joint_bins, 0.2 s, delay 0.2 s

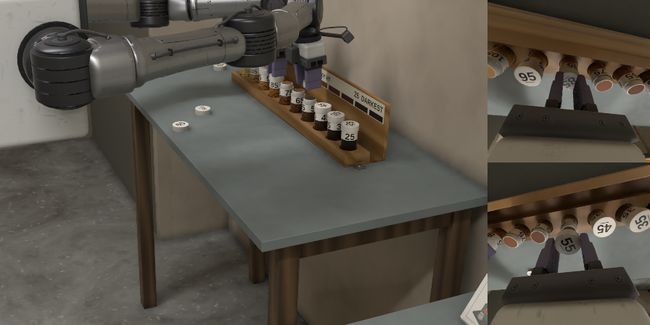R joints 91 -9 -94 42 -91 84 -130, 660 82 944, 11 0 -99, 1 -100 0, 38. L joints 78 33 -74 66 77 -94 32, 663 270 916, 1 -1 -100, 1 -100 1, 20. Torso joints 428. Base. Camera -158 -1482 1518, 35 84 -41, 92 -38 1

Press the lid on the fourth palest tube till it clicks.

128 126 128 124 128 128 126 81 133 127 125 124 131 127 126 55 129 128 128 128
